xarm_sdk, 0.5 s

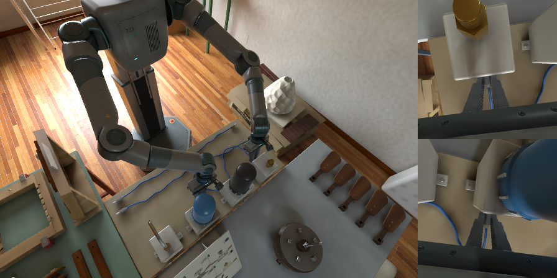R 733 -220 44, 15 -28 -95, -11 -96 26, 16. L 775 141 52, 18 -2 -98, -11 -99 0, 16. Base. Camera 902 -399 1017, -33 40 -85, 69 72 6
right.set_servo_cartesian([732.5, -219.6, 44.4, 164.4, -10.3, -3.5])
right.set_gripper_position(103)
left.set_servo_cartesian([775.5, 141.0, 51.9, 179.9, -10.7, -6.5])
left.set_gripper_position(108)
base.move(0.0, 0.0, 0.0)

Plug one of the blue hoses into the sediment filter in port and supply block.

right.set_servo_cartesian([758.0, -223.5, 43.2, 164.6, -12.3, -3.1])
right.set_gripper_position(47)
left.set_servo_cartesian([769.2, 141.2, 53.5, 180.0, -10.2, -6.5])
left.set_gripper_position(0)
base.move(-0.4, 0.0, 0.0)
